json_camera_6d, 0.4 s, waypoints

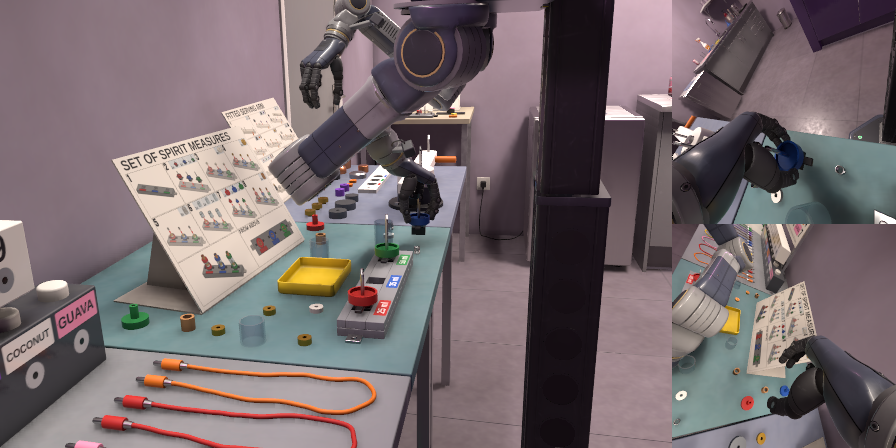R -24 -280 1423, 4 96 28, -71 22 -67, 54, tips 15 12 124, 24 81 126, 6 81 126, -10 41 66, -22 39 60. L 184 -20 1386, 4 96 28, -88 16 -44, 41, tips 15 -18 124, 24 -74 126, 6 -74 125, -10 -40 60, -21 -39 54. Base. Camera 447, -4 -96 -28
{"right": {"position": [-0.024, -0.280, 1.423], "rotation": [0.707, 0.173, -0.686, -0.706, 0.223, -0.672], "gripper": 0.054, "thumb": [0.015, 0.012, 0.124], "index": [0.024, 0.081, 0.126], "middle": [0.006, 0.081, 0.126], "ring": [-0.010, 0.041, 0.066], "little": [-0.022, 0.039, 0.060]}, "left": {"position": [0.184, -0.020, 1.386], "rotation": [0.470, 0.235, -0.851, -0.882, 0.163, -0.442], "gripper": 0.041, "thumb": [0.015, -0.018, 0.124], "index": [0.024, -0.074, 0.126], "middle": [0.006, -0.074, 0.125], "ring": [-0.010, -0.040, 0.060], "little": [-0.021, -0.039, 0.054]}, "base": [0.000, 0.000, 0.000]}

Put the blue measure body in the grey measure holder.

{"right": {"position": [-0.024, -0.280, 1.423], "rotation": [0.707, 0.173, -0.686, -0.707, 0.223, -0.672], "gripper": 0.054, "thumb": [0.015, 0.012, 0.124], "index": [0.024, 0.082, 0.126], "middle": [0.006, 0.081, 0.125], "ring": [-0.010, 0.041, 0.065], "little": [-0.021, 0.040, 0.059]}, "left": {"position": [0.183, -0.024, 1.381], "rotation": [0.469, 0.234, -0.852, -0.882, 0.163, -0.441], "gripper": 0.026, "thumb": [0.015, -0.035, 0.121], "index": [0.023, -0.065, 0.124], "middle": [0.006, -0.065, 0.123], "ring": [-0.010, -0.040, 0.058], "little": [-0.021, -0.040, 0.052]}, "base": [0.000, 0.000, 0.000]}
